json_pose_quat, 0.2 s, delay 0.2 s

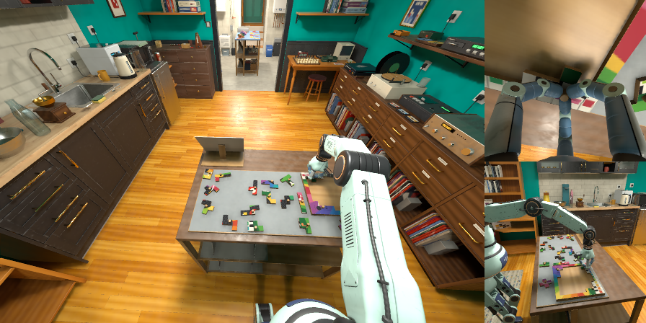R 646 -174 834, -1 1 -100, 20 98 1, 6, tips 0 -12 132, 9 5 132, -9 5 132. Base. Camera 50 212 1563, 70 2 -72, 3 -100 0
{"arm": {"position": [0.646, -0.174, 0.834], "rotation": [0.003, -0.098, -0.995, -0.003], "gripper": 0.006, "thumb": [0.000, -0.012, 0.132], "index": [0.009, 0.005, 0.132], "middle": [-0.009, 0.005, 0.132]}, "base": [0.000, 0.000, 0.000]}

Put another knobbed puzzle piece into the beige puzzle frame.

{"arm": {"position": [0.646, -0.174, 0.830], "gripper": 0.000, "thumb": [0.000, -0.011, 0.132], "index": [0.008, 0.004, 0.132], "middle": [-0.008, 0.004, 0.132]}}
